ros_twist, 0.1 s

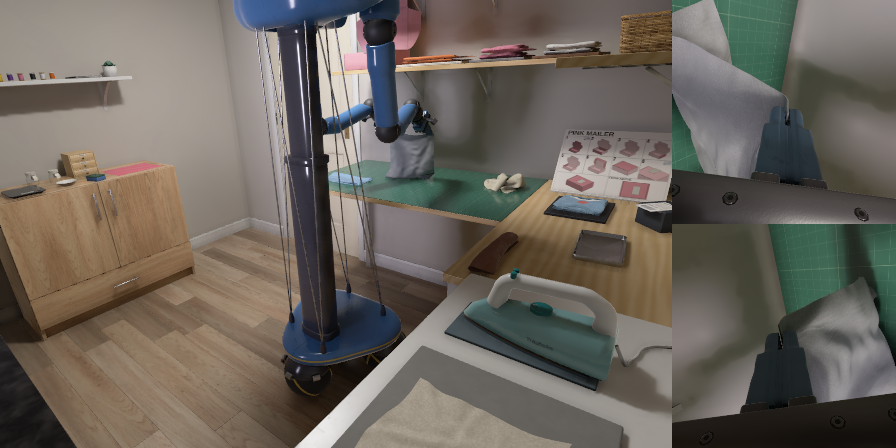R 630 -126 1069, 78 0 -63, -63 0 -78, 2. L 631 105 1069, 78 0 -63, 63 0 78, 2. Base. Camera -1202 -1094 1380, 70 62 -36, 65 -76 -6

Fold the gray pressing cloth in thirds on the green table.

right_twist: {linear: {x: -0.086, y: -0.018, z: -0.117}, angular: {x: -0.01, y: 0.31, z: 0.00}}
right_gripper: {position: 0.005}
left_twist: {linear: {x: -0.088, y: -0.019, z: -0.124}, angular: {x: -0.01, y: 0.37, z: 0.00}}
left_gripper: {position: 0.005}
cmd_vel: {linear: {x: 0.000, y: 0.000}, angular: {z: 0.00}}
